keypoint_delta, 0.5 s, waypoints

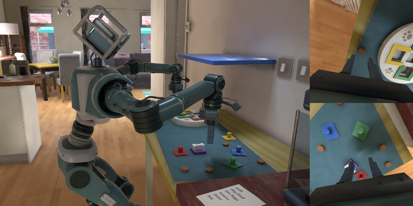R 209 356 881, 0 100 1, -27 1 -96, 42. L 132 379 1535, -1 100 0, 31 1 -95, 38. Base. Camera 459, 0 24 97, 100 0 0

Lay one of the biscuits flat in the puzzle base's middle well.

R480524414510501491492500507 L503502502502500500502500500 B500500500
